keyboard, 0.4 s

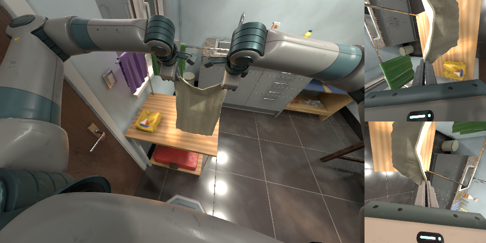R 187 325 462, 14 81 57, 19 -59 78, 3. L -22 325 514, 14 81 57, -19 59 -78, 4. Base. Head 14 52. Camera 1620, 0 79 61, 100 0 0

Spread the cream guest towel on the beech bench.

R> x2 L> z2 B 40 1 0.1
